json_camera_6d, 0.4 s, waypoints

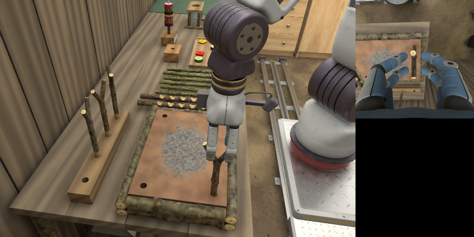R 89 61 595, 0 78 62, -15 61 -78, 28, tips 18 -22 147, 18 21 147, -18 21 147, -18 -22 146. Camera 1435, 0 -79 -62
{"arm": {"position": [0.089, 0.061, 0.595], "rotation": [0.989, 0.091, -0.119, -0.149, 0.613, -0.776], "gripper": 0.028, "thumb": [0.018, -0.022, 0.147], "index": [0.018, 0.021, 0.147], "middle": [-0.018, 0.021, 0.147], "ring": [-0.018, -0.022, 0.146]}}

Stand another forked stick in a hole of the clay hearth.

{"arm": {"position": [0.059, 0.021, 0.581], "rotation": [0.968, 0.154, -0.199, -0.252, 0.600, -0.759], "gripper": 0.031, "thumb": [0.018, -0.024, 0.147], "index": [0.018, 0.024, 0.146], "middle": [-0.018, 0.024, 0.147], "ring": [-0.018, -0.025, 0.146]}}
